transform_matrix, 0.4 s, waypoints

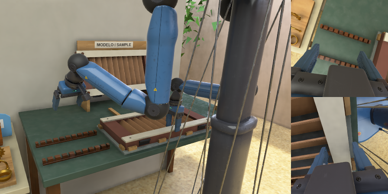R 253 -99 51, 0 1 -100, -99 13 0, 60. L 420 391 216, 52 0 -85, 0 -100 0, 94. Base. Camera -503 769 558, 72 -63 -30, -65 -76 5
right matrix: -0.130 -0.992 -0.001 0.253 -0.991 0.130 0.007 -0.099 -0.007 0.002 -1.000 0.051; gripper: 0.060
left matrix: 0.852 0.003 0.523 0.420 0.002 -1.000 0.003 0.391 0.523 -0.001 -0.852 0.216; gripper: 0.094
base: 0.000 0.000 0.000

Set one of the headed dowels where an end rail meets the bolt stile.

right matrix: -0.051 -0.999 0.000 0.266 -0.999 0.051 0.008 -0.130 -0.008 0.001 -1.000 0.088
left matrix: 0.852 0.003 0.523 0.419 0.002 -1.000 0.003 0.391 0.523 -0.002 -0.852 0.216
